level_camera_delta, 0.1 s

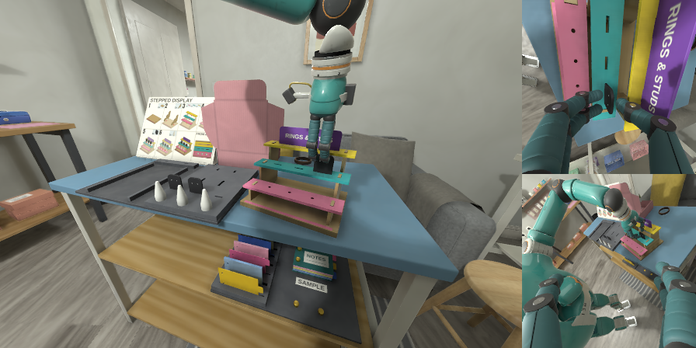R 262 -161 31, -64 55 54, 77 43 46, 126, tips 0 -75 146, 12 74 147, -12 74 147. L 134 106 367, 13 96 24, 49 -28 83, 18, tips 0 18 146, 12 -17 146, -12 -17 147. Base. Head 46 23. Camera 251, 0 40 92, 100 0 0

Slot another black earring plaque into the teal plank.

R500500500 L473499503500499500501t500500500i500499500m500500500 B500500500
